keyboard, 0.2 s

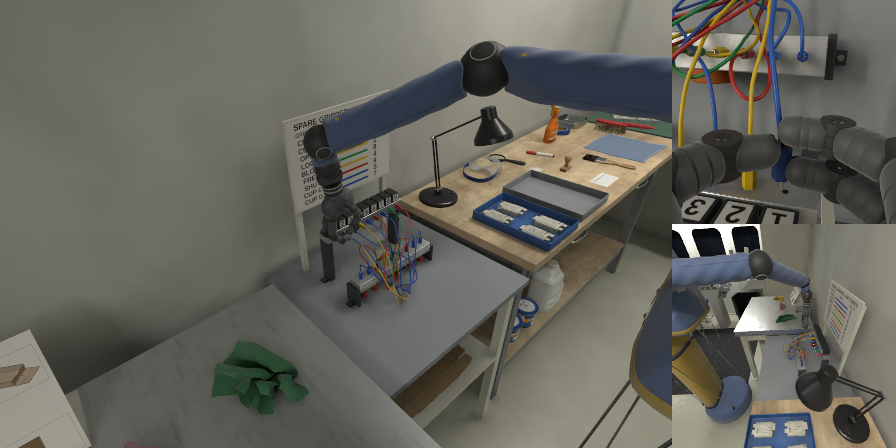R -16 715 1029, 16 98 9, -78 18 -60, 0, tips 0 -14 159, 15 5 160, -15 12 161. Base. Camera 941, -4 54 84, 100 7 0

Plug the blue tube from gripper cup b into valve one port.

> a6 f20 w10
